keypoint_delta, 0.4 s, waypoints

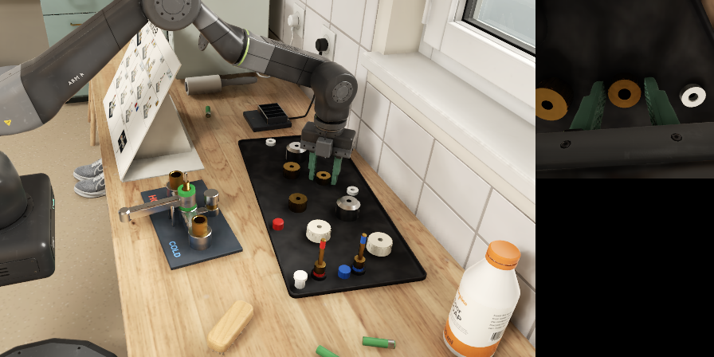R 152 650 974, 0 100 0, 94 0 -33, 41. Base. Camera 670, 2 56 83, 100 -4 0

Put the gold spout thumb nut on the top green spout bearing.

R500500501538500485462500512 B500500500
